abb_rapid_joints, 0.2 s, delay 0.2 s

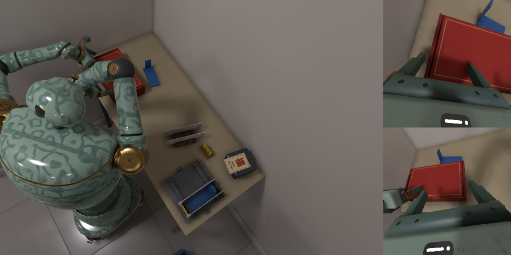R joints 128 -20 -115 105 -140 117 112, 418 41 178, 72 -36 -59, -48 -87 -6, 100. L joints 73 48 -73 102 -134 62 0, 586 161 90, 50 -40 -77, -62 -78 1, 103. Torso joints 312. Base. Camera -178 -397 1250, 43 -1 -90, 27 -95 14
T_ROB_R: MoveAbsJ [127.6,-19.7,-114.8,105.4,-139.6,117.3,112.4], vmax, fine, tool0;
T_ROB_R: g_MoveTo 100.3;
T_ROB_L: MoveAbsJ [72.9,47.8,-72.7,102.4,-133.8,62.4,0.1], vmax, fine, tool0;
T_ROB_L: g_MoveTo 102.8;
Set_torso [312.1];
Set_base [0.0,0.0,0.0];

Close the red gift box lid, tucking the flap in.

T_ROB_R: MoveAbsJ [128.1,-19.5,-114.5,105.3,-139.4,117.3,111.9], vmax, fine, tool0;
T_ROB_L: MoveAbsJ [74.4,49.4,-72.6,105.0,-133.6,64.6,-0.3], vmax, fine, tool0;
T_ROB_L: g_MoveTo 102.7;
